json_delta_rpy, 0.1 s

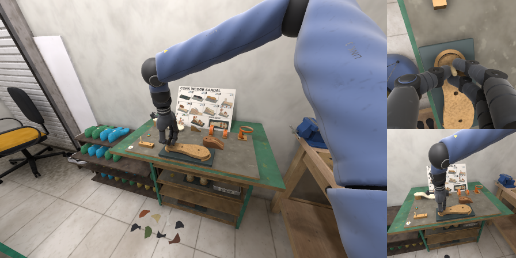R 711 13 80, 14 -5 -99, 78 -61 14, 0, tips 0 -11 176, 15 11 178, -15 3 176. Base. Head -9 30. Camera 145 -18 474, 85 -14 -50, -16 -99 0

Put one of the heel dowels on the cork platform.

{"arm": {"thumb": {"thumb_x": 0.0, "thumb_y": -1.4, "thumb_z": 0.1}, "index": {"index_x": 0.0, "index_y": 1.5, "index_z": 0.2}, "middle": {"middle_x": 0.0, "middle_y": 1.7, "middle_z": 0.2}}}
